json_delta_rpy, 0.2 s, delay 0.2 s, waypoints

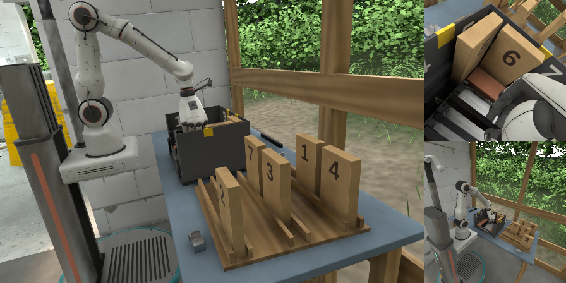R 466 -85 119, -1 32 -95, 4 -95 -32, 8, tips 22 52 176, 33 82 178, 7 80 177, -14 61 80, -31 60 72. Base. Camera 272 -1166 475, 21 92 -32, 96 -26 -11

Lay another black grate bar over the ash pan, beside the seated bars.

{"arm": {"position": {"x": -1.2, "y": 4.6, "z": -15.7}, "rotation": {"roll": 0.7, "pitch": 0.4, "yaw": -1.5}, "grip": 0.00, "thumb": {"thumb_x": 3.1, "thumb_y": 32.0, "thumb_z": -13.5}, "index": {"index_x": -2.4, "index_y": -14.7, "index_z": -5.5}, "middle": {"middle_x": -0.3, "middle_y": -16.4, "middle_z": -7.9}, "ring": {"ring_x": -0.4, "ring_y": -0.4, "ring_z": 0.2}, "little": {"little_x": 0.5, "little_y": 0.0, "little_z": -0.1}}, "base": {"forward": 0.3, "left": -0.1, "turn_left": 0.1}}
